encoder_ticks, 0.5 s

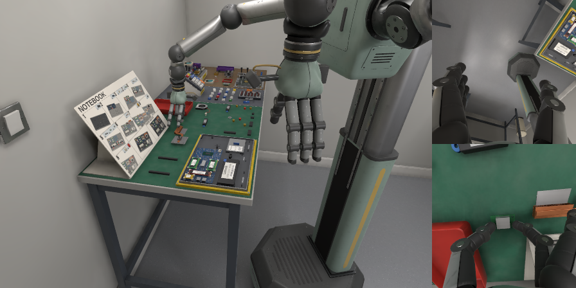R joints 76 43 -111 57 -59 8 38, 585 -436 25, 0 0 -100, 36 93 1, 29, tips 0 -24 145, 23 102 129, 0 23 147, -23 102 129. L joints 150 66 -138 128 -84 22 -126, 397 361 359, 0 0 -100, 1 -100 0, 126, tips 0 76 145, 23 -74 147, 0 -74 147, -23 -74 147. Torso joints 889. Base. Camera 615 798 620, -14 -84 -52, -99 17 0
2918,2540,784,2694,1382,2135,2485,29,0,-24,145,23,102,129,0,23,147,-23,102,129,3758,2794,475,3506,1093,2298,617,126,0,76,145,23,-74,147,0,-74,147,-23,-74,147,889,0,0,2048

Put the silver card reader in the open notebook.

2917,2540,784,2694,1383,2135,2485,18,0,-18,145,23,102,129,0,16,147,-23,102,129,3758,2794,475,3506,1093,2298,617,126,0,76,145,23,-74,147,0,-74,147,-23,-74,147,889,0,0,2048
